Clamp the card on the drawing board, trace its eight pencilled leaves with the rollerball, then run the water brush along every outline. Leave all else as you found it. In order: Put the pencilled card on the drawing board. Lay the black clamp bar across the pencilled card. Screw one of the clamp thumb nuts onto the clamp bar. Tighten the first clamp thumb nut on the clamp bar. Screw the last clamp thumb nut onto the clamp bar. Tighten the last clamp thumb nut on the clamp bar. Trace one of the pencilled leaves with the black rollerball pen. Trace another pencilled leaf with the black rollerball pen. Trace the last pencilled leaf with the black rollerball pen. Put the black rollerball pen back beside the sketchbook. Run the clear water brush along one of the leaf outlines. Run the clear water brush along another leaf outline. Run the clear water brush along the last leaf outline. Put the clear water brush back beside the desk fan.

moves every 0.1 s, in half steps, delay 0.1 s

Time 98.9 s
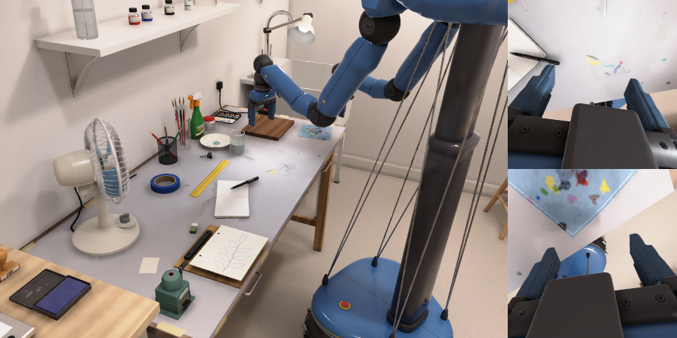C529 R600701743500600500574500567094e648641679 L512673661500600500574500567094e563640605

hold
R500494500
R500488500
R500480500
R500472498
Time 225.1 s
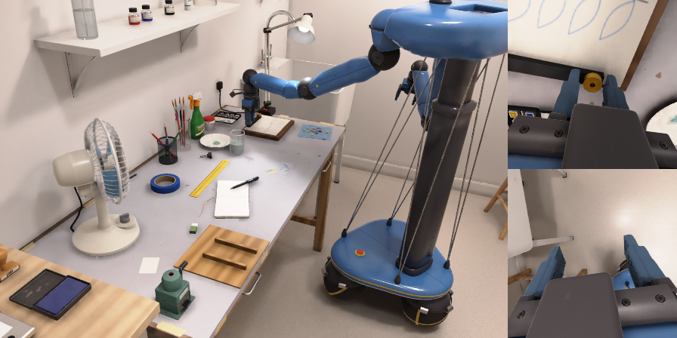C529 R705702814498590543594516471080e710693722 L499715755500600500463500407034e563652707

L500498500500440500500
L500498500500410500500
L500498498500392500500
L500498498500386500500
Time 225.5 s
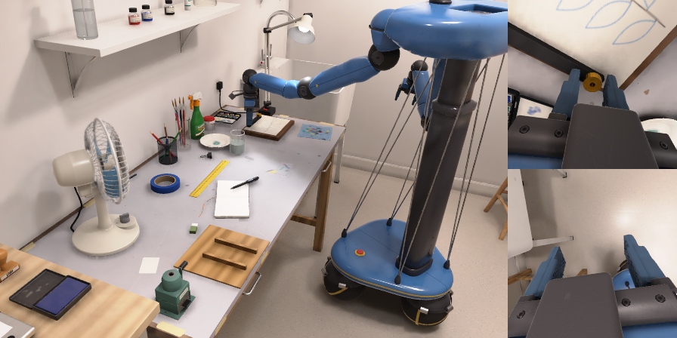C529 R705702814498590543594516471080e710693722 L499715755500600500507500400034e562651708

L500500500500386500500
L500500500500384500500
L500498500500384500500
L502500500500384500500
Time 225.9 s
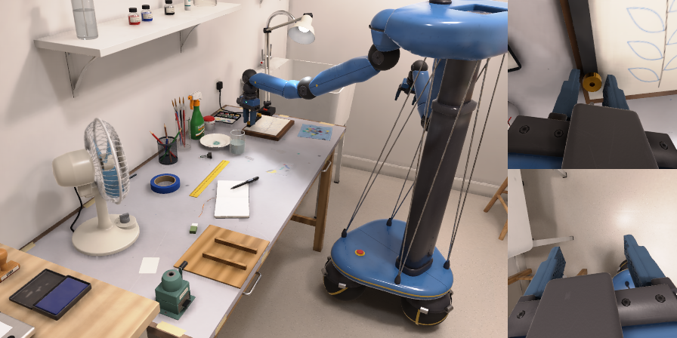C529 R705702814498590543594516471080e710693722 L498715755500600500581500441034e562651707

L502500500500384500500
L500500500500384500500
L500498500500384500500
L500498500500384500500
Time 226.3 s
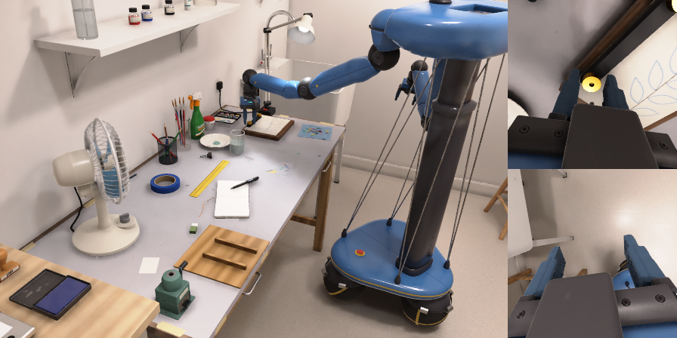C529 R705702814498590543594516471080e710693722 L499715755500600500597500525034e562652707

L500500500500384500500
L500500500500384500500
L500500500500384500500
L500500500500386500500
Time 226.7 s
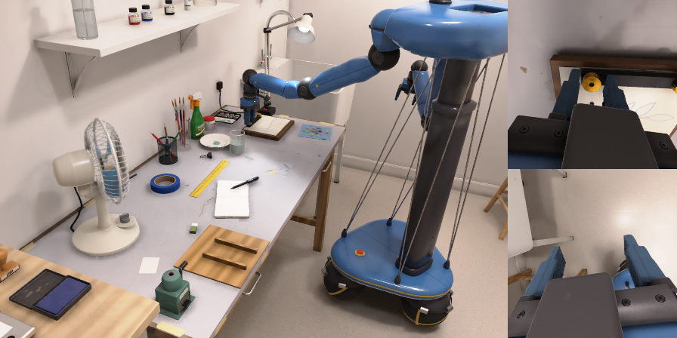C529 R705702814498590543594516471080e710693722 L499715755500600500542500591034e562652707

L500498500500386500500
L500498500500384500500
L500500500500384500500
L500500500500384500500
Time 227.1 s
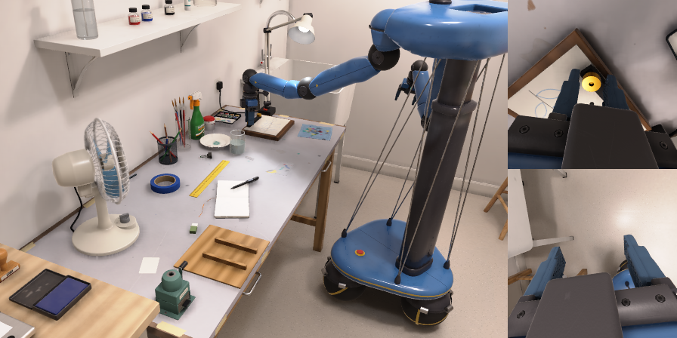C529 R705702814498590543594516471080e710693722 L499715755500600500457500590034e562652707

L500498500502384500500
L500498498502384500500
L500500498500384500500
L502500500500384500500
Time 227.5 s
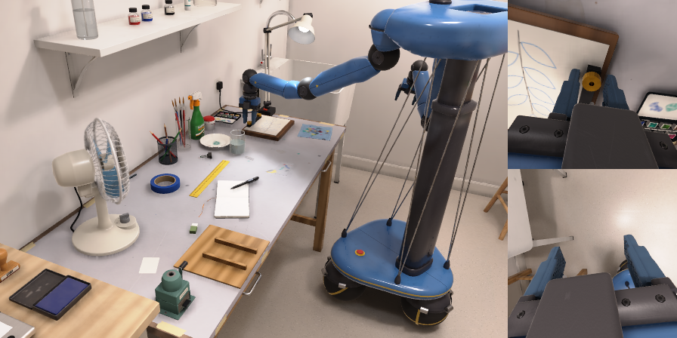C529 R705702814498590543594516471080e710693722 L498714755500600501403500524034e562652707

L502500500500394500467
L500500500500418500500
L500500500500452500500
L500500500500504500500
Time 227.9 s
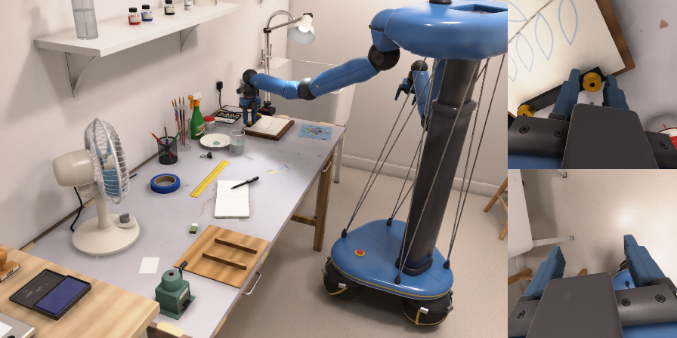C529 R705702814498590543594516471080e710693722 L499715755500600500414500449034e563652707

L500500500500552500500
L500500500500588500500
L500500500500610500500
L500500500500616500500
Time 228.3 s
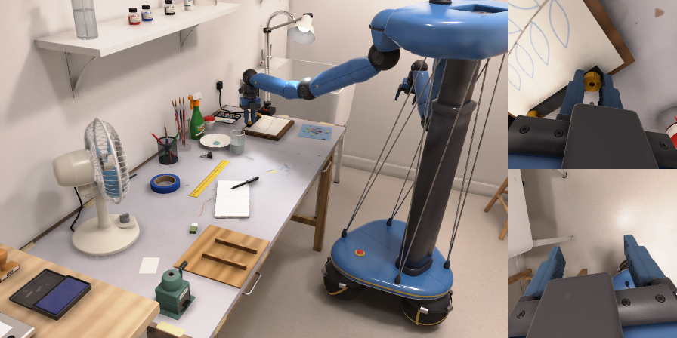C529 R705702814498590543594516471080e710693722 L499715755500600500403500478023e562652707

L500500500500616500500
L500500500500616500500
L500500500500616500500
L500500500500614500500
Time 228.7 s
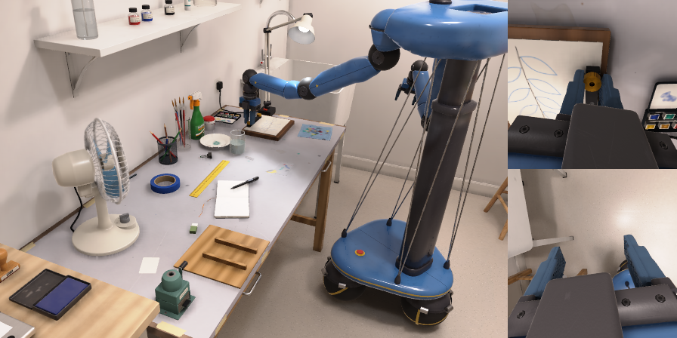C529 R705702814498590543594516471080e710693722 L499715755500600500421500561023e562652707

L500500500500614500500
L500500500500616500500
L500500500500616500500
L500500500500616500500
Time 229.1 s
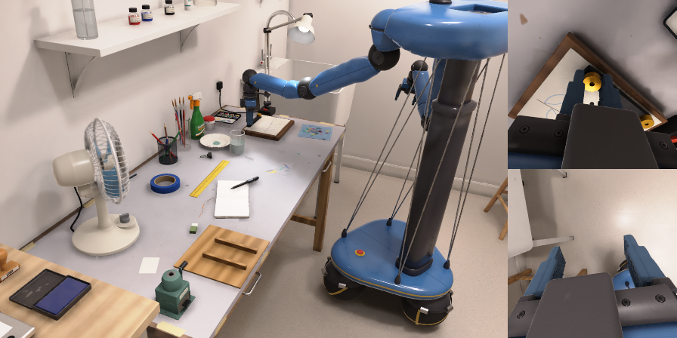C529 R705702814498590543594516471080e710693722 L499715755500600500497500600023e562652707

L500500500500616500500
L500500500500616500500
L500500500500616500500
L500500500500616500500
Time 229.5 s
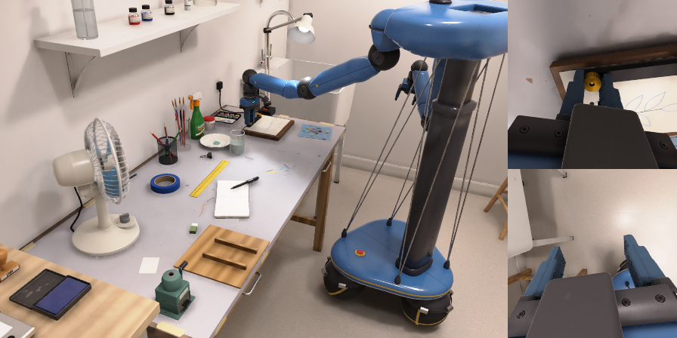C529 R705702814498590543594516471080e710693722 L499715755500600500575500566023e562652707

L500500500500616500500
L500500500500616500500
L500500500500616500500
L500500500500616500500
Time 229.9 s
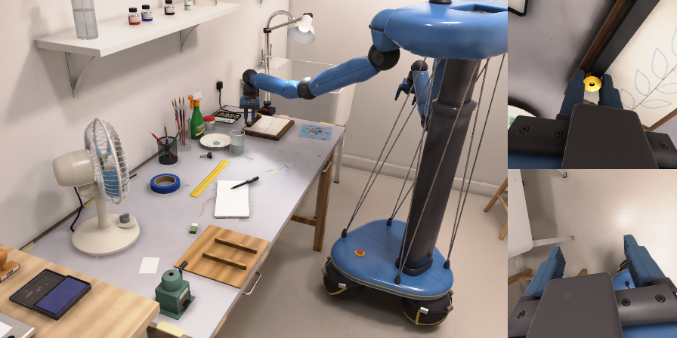C529 R705702814498590543594516471080e710693722 L499715755500600500599500484023e562652707

L500500500500616500500
L500500500500616500500
L500500500500616500500
L500500500500616500500
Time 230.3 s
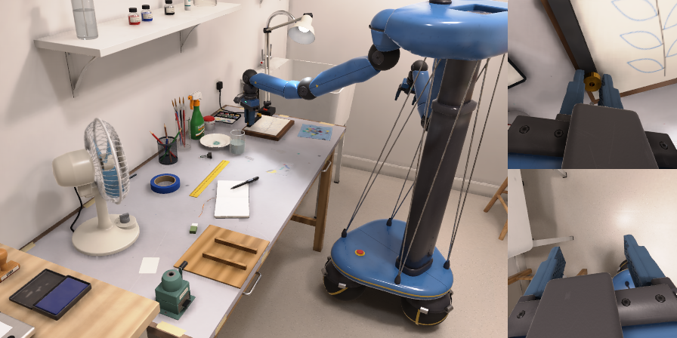C529 R705702814498590543594516471080e710693722 L498715755500600500550500413023e562652707

L500500500500606500500
L500500500500584500500
L500500500500556500500
L500500500500526500500
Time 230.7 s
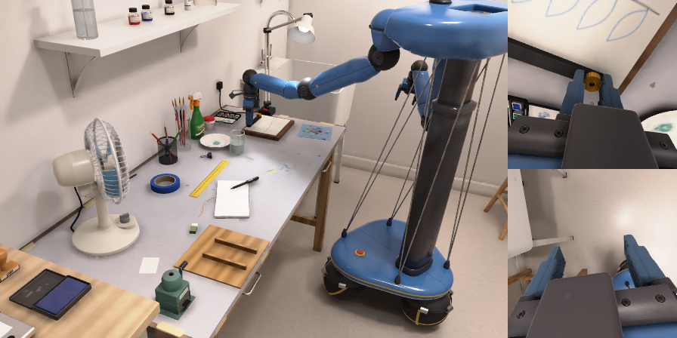C529 R705702814498590543594516471080e710693722 L498715755500600500475500403023e563652707

hold
hold
L500500500500500500510
hold
hold
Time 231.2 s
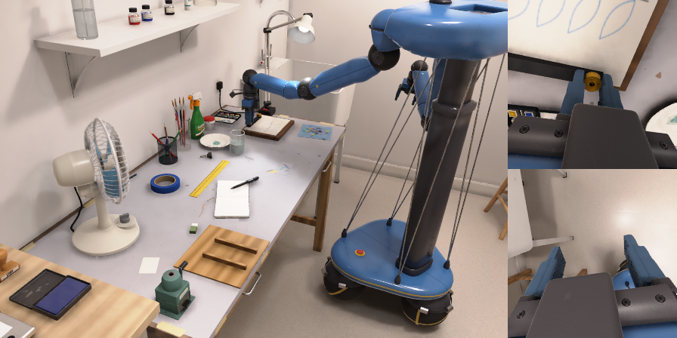C529 R705702814498590543594516471080e710693722 L498715755500600500464500407023e563652707

hold
hold
hold
L502498500500492500500
L502500500500472500500
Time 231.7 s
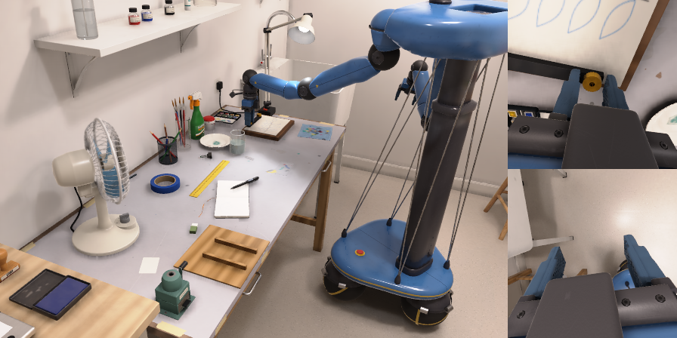C529 R705702814498590543594516471080e710693722 L498715755500600500464500407033e563652707

L500500500500448500500
L500500500500422500500
L500498500500404500500
L500500498500398500500
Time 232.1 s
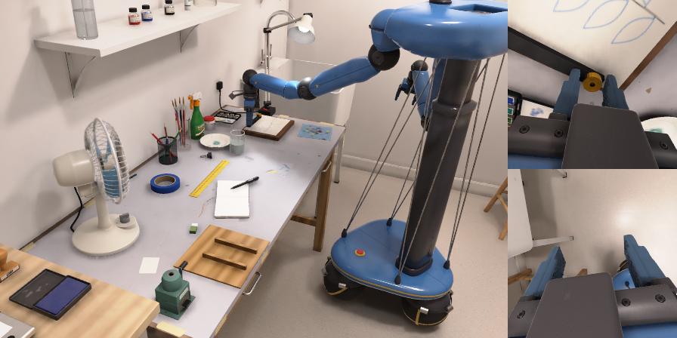C529 R705702814498590543594516471080e710693722 L499715755500600500501500400033e563652707

L500500500500398500500
L500500500500398500500
L500498500500396500500
L500498500500396500500
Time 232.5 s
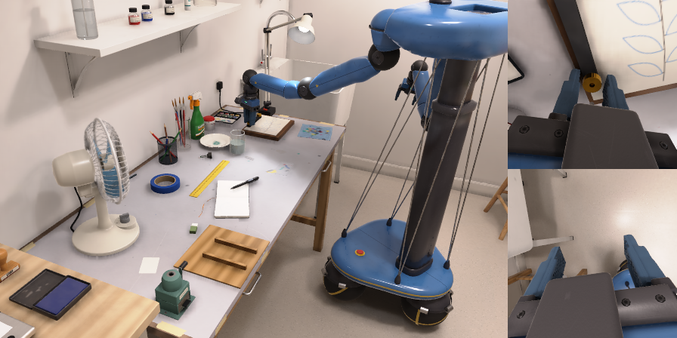C529 R705702814498590543594516471080e710693722 L499715755500600500571500430033e562652707

L500498500500398500500
L500498500500398500500
L500500500500398500500
L500500500500398500500
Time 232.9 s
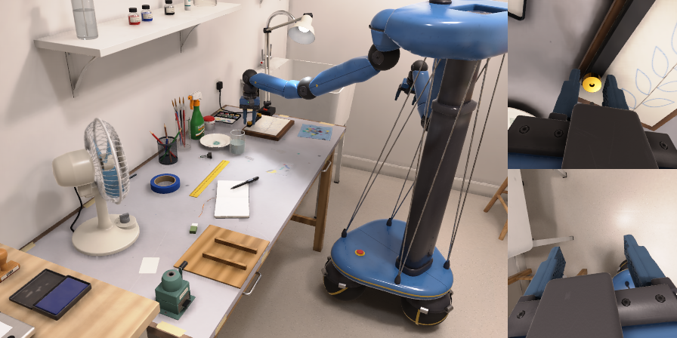C529 R705702814498590543594516471080e710693722 L499715755500600500600500501033e562651707

L500500500500398500500
L502498498500396500500
L502498498500396500500
L500500500502398500500
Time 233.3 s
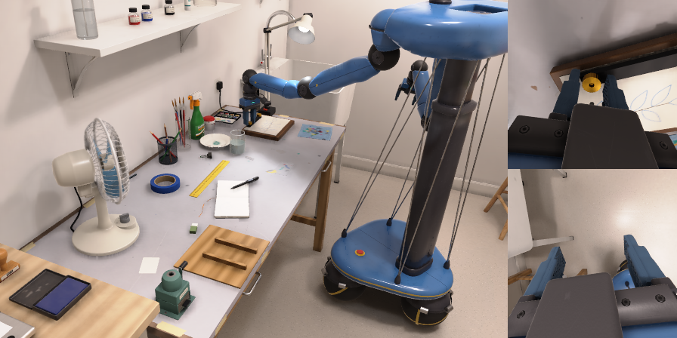C529 R705702814498590543594516471080e710693722 L499715755500600500570500571033e562652707

L500500500502398500500
L500500500500398500500
L500500500500398500500
L500498500500398500500
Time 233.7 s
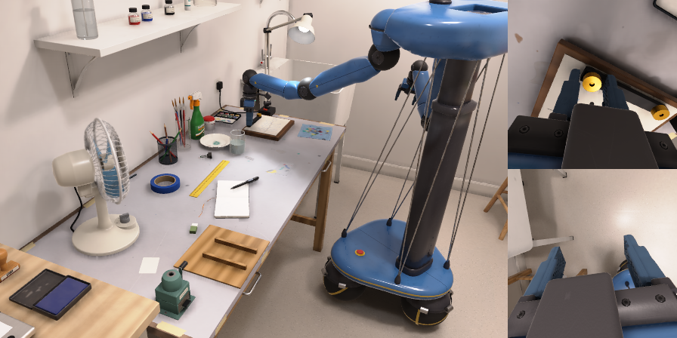C529 R705702814498590543594516471080e710693722 L499715755500600500499500600033e562652707

L500500500500398500500
L500500500500396500500
L500500500500396500500
L500498500500398500500
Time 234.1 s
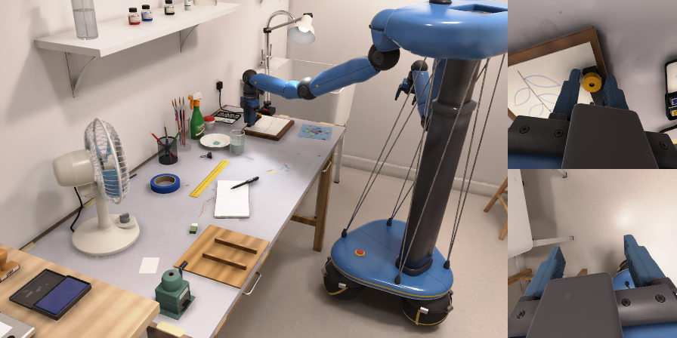C529 R705702814498590543594516471080e710693722 L499715755500600500429500570033e562652707

L500498500500406500467
L500498500500426500500
L500500500500458500500
L500500500500504500500
